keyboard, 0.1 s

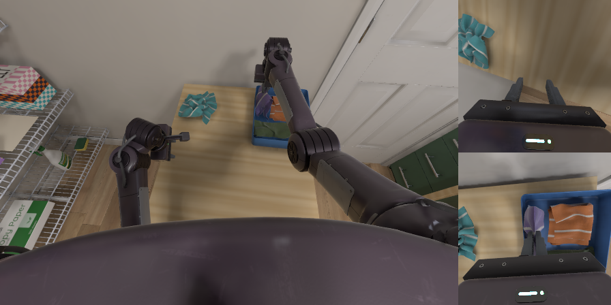R 154 551 612, 2 97 22, 100 0 -8, 4. L -209 577 338, 3 94 34, 0 34 -94, 48. Base. Camera 1434, 0 87 49, 100 0 0

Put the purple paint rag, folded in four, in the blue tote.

R> d8 f1 s1 j1 x2
